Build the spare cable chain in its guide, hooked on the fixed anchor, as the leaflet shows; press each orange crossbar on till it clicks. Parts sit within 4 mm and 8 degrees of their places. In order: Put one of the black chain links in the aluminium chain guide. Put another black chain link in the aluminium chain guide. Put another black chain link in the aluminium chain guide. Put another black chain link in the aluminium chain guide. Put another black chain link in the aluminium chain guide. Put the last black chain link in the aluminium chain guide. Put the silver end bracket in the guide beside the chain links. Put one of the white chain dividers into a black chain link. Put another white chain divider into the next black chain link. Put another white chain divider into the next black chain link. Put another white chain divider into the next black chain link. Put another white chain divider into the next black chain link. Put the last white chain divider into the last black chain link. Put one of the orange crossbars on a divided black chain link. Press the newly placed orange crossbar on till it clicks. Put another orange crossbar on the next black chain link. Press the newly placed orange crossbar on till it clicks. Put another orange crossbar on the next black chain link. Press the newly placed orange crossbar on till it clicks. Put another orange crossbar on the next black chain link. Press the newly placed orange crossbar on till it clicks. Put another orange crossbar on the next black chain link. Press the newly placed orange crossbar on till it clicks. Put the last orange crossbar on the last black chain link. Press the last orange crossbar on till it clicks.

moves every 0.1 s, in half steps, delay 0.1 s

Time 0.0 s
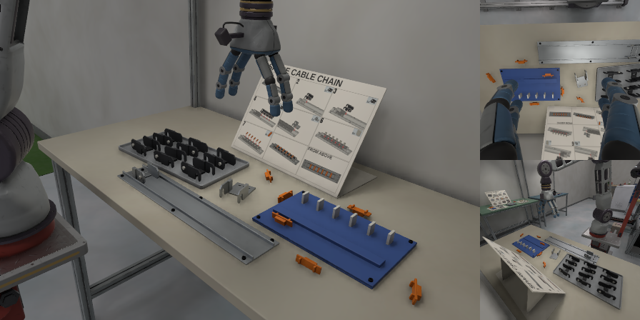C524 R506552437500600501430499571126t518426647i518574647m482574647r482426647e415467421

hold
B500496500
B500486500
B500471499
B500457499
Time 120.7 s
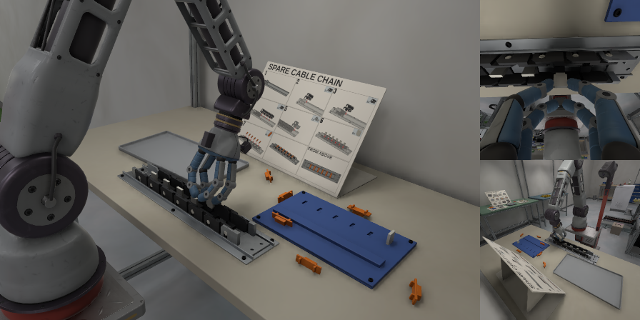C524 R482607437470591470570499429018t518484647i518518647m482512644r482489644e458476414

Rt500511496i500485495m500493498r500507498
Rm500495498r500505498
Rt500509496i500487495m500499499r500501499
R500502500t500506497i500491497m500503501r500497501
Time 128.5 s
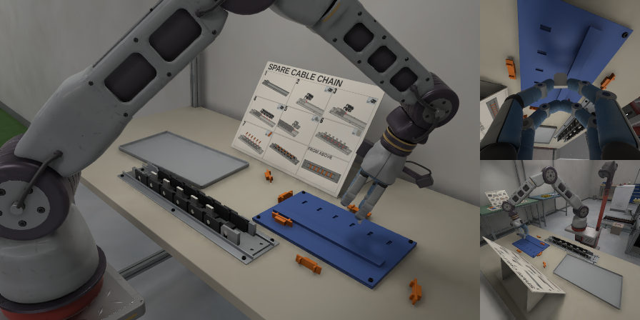C524 R556602423470594516459503409016t518485646i518517646m482506642r482495642e498496394

R363500512493428495500t500512495i500482493m500494497r500506497
R365502512494426499500t500511496i500484494m500496498r500504498
R365500510493428505500t500509496i500487495m500498499r500502499
R367500510493428507500t500508497i500488496m500499500r500501500
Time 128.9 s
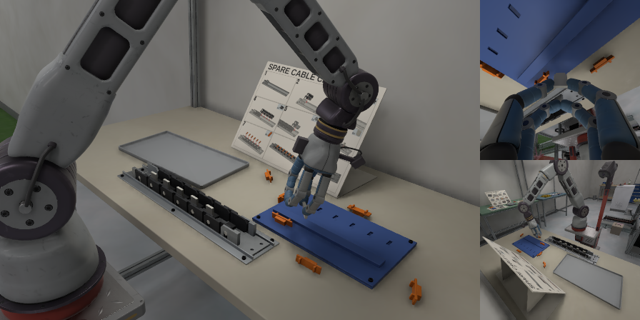C524 R528602424470595496510499401017t518485647i518518646m482507643r482495643e480482399

R371500513494430511500i500489497m500500501r500500501
R375502513494432513500t500508497
R393508512494442515500t500507497i500490497
R420520508496456514500i500490497m500501500r500499500
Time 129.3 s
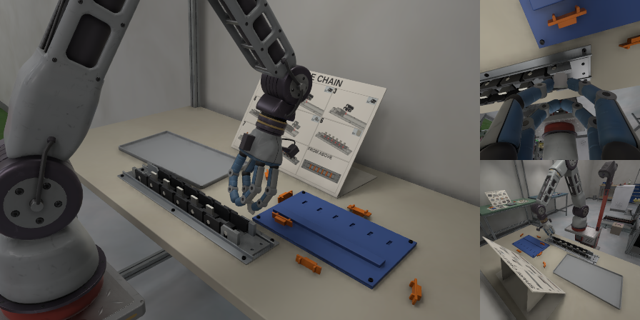C524 R501602426471593477557498418017t518485647i518518647m482508644r482494644e466476404

R453528505497474510500t500505498i500492497m500502500r500498500
R479526503499488504500r500497500
R496518501r500498500
R500508500t500508497i500489496m500498499r500502499
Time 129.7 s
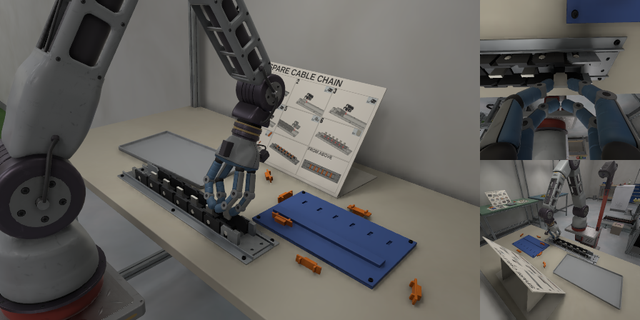C524 R492608427470591470571500429018t518484647i518518647m482510644r482492644e463476409

R500502500t500510497i500486495m500494498r500506498
Rt500511496i500484494m500493497r500508497
hold
R500502500t500509496i500487495m500498499r500502499
R500506500500502500500t500507497i500489496m500499500r500500499
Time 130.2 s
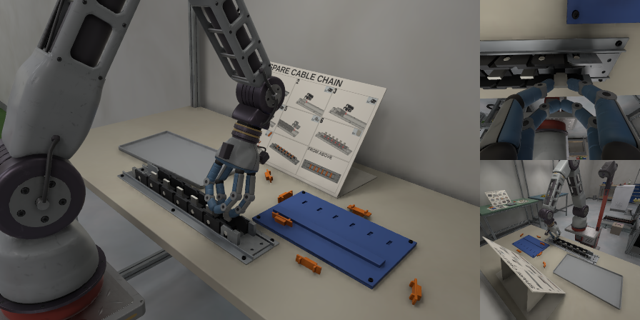C524 R492608427470591470570500429017t518485647i518518646m482507643r482495643e464476409

R500510500i500490497m500501500r500499500
R500512500502502502500
R498512500i500489496m500499500r500501500
R498512500t500509497i500487496m500498499r500503499
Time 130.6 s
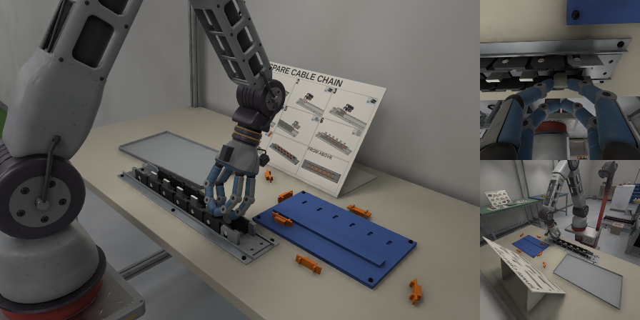C524 R492610427469591471570500428018t518485647i518518647m482508643r482493643e465477410

R498512502i500486495m500497499
R500512502
R500510500i500487496
R500510500t500508497i500488496m500499500r500501500
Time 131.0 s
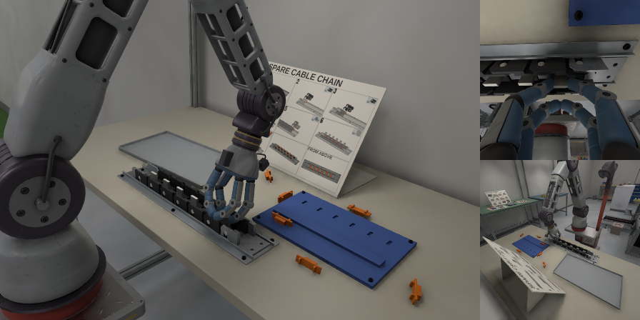C524 R492612427469591471569501428017t518485647i518518647m482508643r482494643e466478411

R500510500t500507497i500489496m500500501r500500501
Ri500490496m500501500r500499500
Rt500506498i500491497m500501500r500499500
hold
Rt500508497i500489496m500498499r500502499
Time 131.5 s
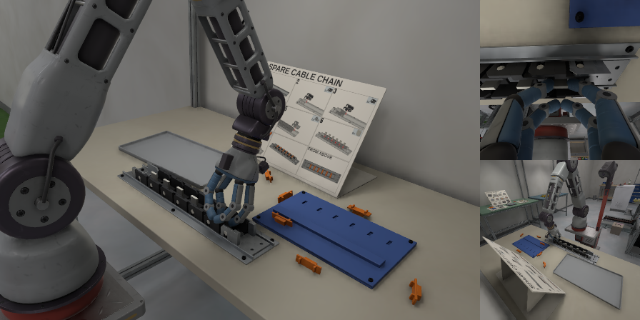C524 R492614427469591471569501428018t518485647i518518646m482508644r482493643e467479412

Rt500504499i500494499m500499500r500501500
Rt500501500i500500501m500499500r500501500
Rt500499500i500501500m500501500r500499500
Rm500502500r500498500
Rt500499499i500501499
Rt500499499m500502500r500498500
Rt500495500i500505500m500506501r500494501
Rt500494500i500506500m500510502r500489502
Ri500505500m500510502r500488502
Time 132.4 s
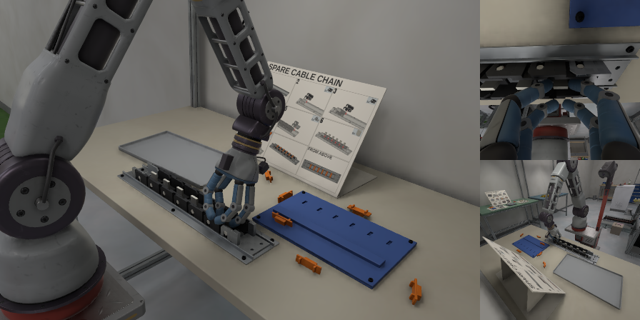C524 R492614427469591471569501428026t518481646i518522646m482512644r482489644e467479412

Rt500498500i500501500m500508502r500491502
Ri500499500
Ri500498500m500503501r500497501
R500492500
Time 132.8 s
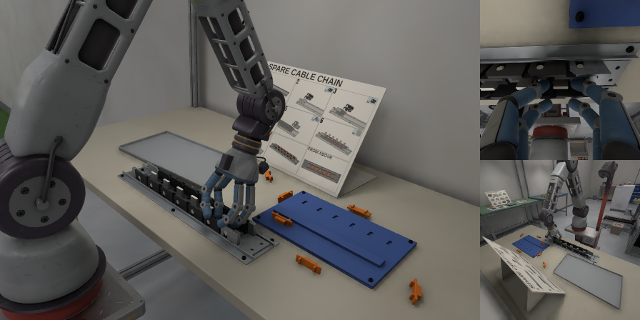C524 R492614427469591471569501428032t518477646i518525646m482521646r482479646e467479412

R500480500
R507470507504494501500
R517462521510482501500
R530466539518464503500t500496500i500503500m500504500r500496500
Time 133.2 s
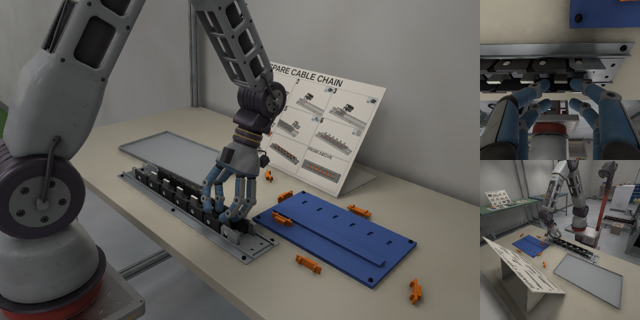C524 R493610428470591472572503430030t518477646i518524646m482522647r482478646e465478410

R546480558526444502500t500492500i500507500m500508500r500492500
R558494570532430503500t500490500i500510500m500511500r500489500
R561500576532424501500t500489500i500511500m500512500r500488500
R561502576531422499500t500489500i500512500m500512500r500488500
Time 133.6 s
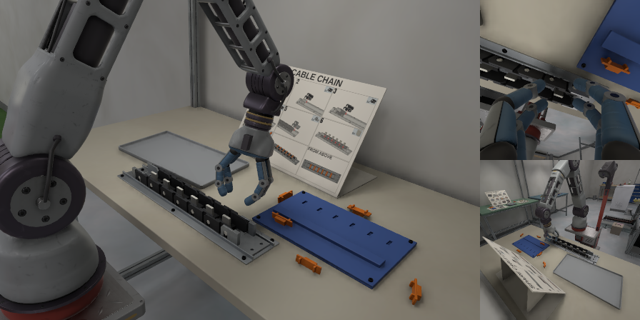C524 R503606441478595479593514467046t518469646i518531646m482531647r482469647e464477411

R560502574529422496500
R560502570527420496500
R561504568525418494500
R557506563522422491500
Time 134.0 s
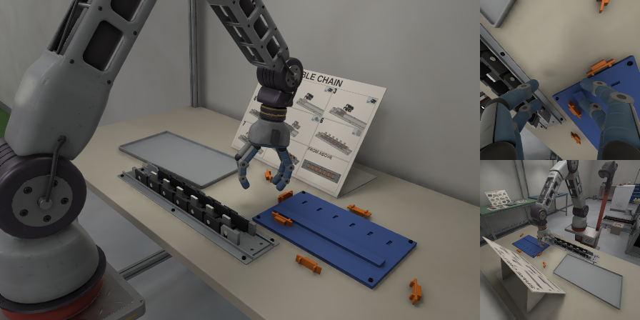C524 R516606456489599490596513526065t518460646i518540646m482540647r482460647e467481416

R554512557518428489500
R544522545514444490500
R528534529509464493500
R514536512505482497500
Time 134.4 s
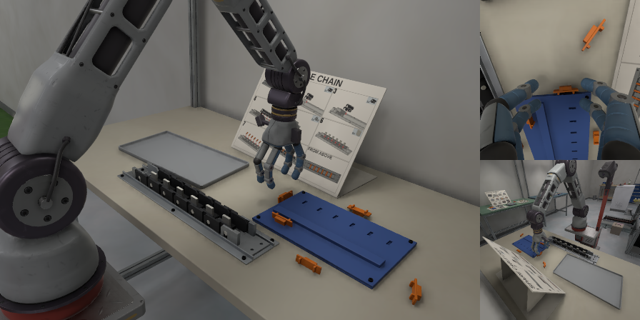C524 R526610467499600498574502567065t518459646i518541646m482541647r482459647e471485420

R505530505
R500518500
R498508500
hold
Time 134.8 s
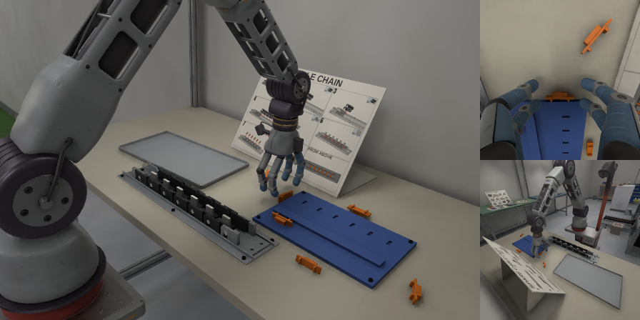C524 R527615468500600500571500570065t518459646i518541646m482541647r482459647e474488423

hold
R500508500
R502516500
R502522498
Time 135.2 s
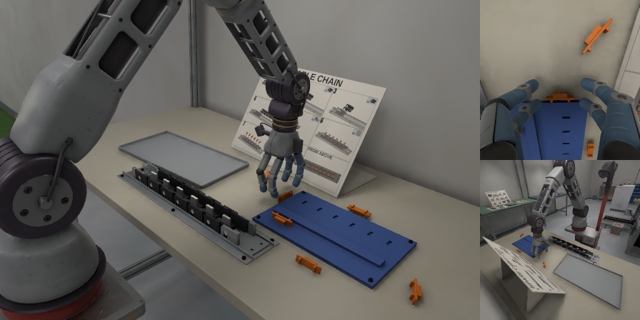C524 R527617468500600500571500570065t518459646i518541646m482541647r482459647e474488423

R502520498t500502500i500498500m500498500r500502500
R500514500t500505500i500495500m500495500r500505500
R500506500
Rt500505500i500495500m500495500r500505500
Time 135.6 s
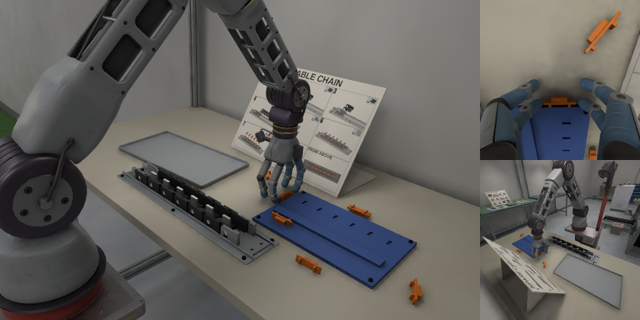C524 R527620468500600500571500570060t518462646i518538646m482538647r482462647e476490424

Ri500495500m500495500r500505500
Rt500512498i500483497m500483497r500517497
Rt500501500i500499500m500499500r500501500
R500498500m500499500r500501500
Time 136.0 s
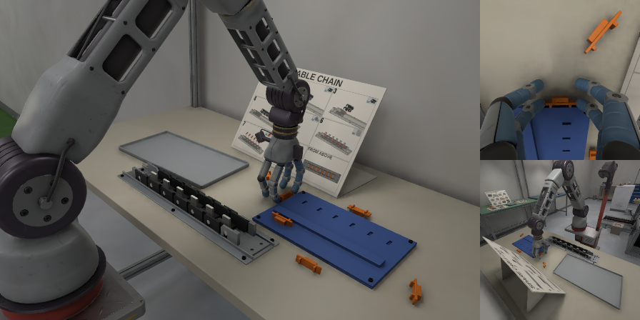C524 R527620468500600500571500570041t518471646i518528645m482534647r482466647e476490424

R500486500
R498472500
R492450501502500502500
R479438503505500507500
